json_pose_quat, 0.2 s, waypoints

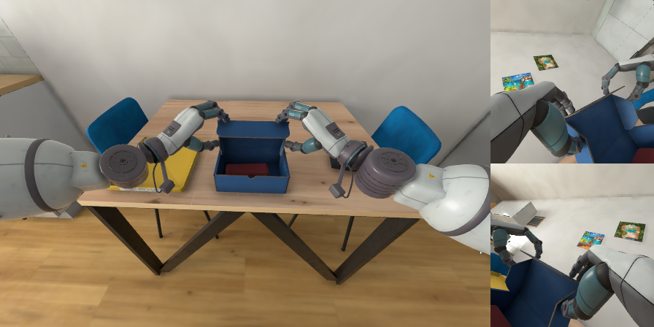R 719 -85 962, 66 54 -52, 40 34 85, 55, tips 21 21 154, 30 96 155, 5 96 155. L 713 117 958, 68 -51 -52, -42 31 -85, 57, tips 20 -21 153, 31 -99 154, 5 -98 155. Base. Head 4 42. Camera 258 5 1244, 74 5 -67, 7 -100 0
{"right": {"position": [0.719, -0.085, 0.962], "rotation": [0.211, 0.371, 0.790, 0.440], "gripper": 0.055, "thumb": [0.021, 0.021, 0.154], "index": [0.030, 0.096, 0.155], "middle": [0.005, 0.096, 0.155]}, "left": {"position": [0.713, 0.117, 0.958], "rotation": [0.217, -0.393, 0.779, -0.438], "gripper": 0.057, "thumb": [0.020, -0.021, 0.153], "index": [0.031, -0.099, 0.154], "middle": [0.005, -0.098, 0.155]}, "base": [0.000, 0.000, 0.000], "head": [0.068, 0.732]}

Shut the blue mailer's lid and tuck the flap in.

{"right": {"position": [0.701, -0.088, 0.949], "rotation": [0.215, 0.368, 0.781, 0.455], "gripper": 0.054, "thumb": [0.023, 0.022, 0.154], "index": [0.029, 0.095, 0.155]}, "left": {"position": [0.695, 0.120, 0.942], "rotation": [0.220, -0.392, 0.773, -0.447], "gripper": 0.045, "thumb": [0.022, -0.031, 0.152], "index": [0.030, -0.093, 0.154], "middle": [0.005, -0.094, 0.154]}}
